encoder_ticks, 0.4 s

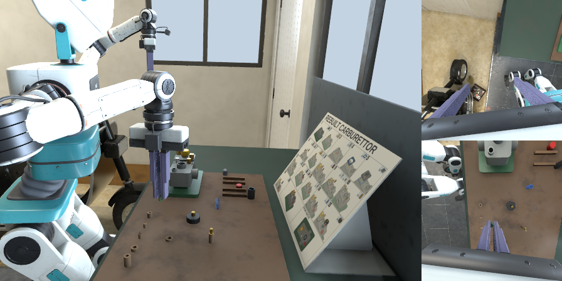R joints 120 86 -107 125 -81 100 -26, 329 -381 112, 0 -1 -100, 91 -42 1, 8. L joints 169 66 -136 98 -59 115 -153, 336 414 318, 0 0 -100, 0 -100 0, 128. Torso joints 298. Base. Camera 293 -1062 455, 21 93 -29, 98 -22 2
3412,3029,834,3469,1122,3186,1750,8,3975,2794,498,3159,1378,3360,303,128,298,0,0,2048

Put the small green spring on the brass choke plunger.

3424,2812,819,3464,1200,3100,1928,5,3975,2795,498,3159,1378,3360,303,128,299,0,0,2048
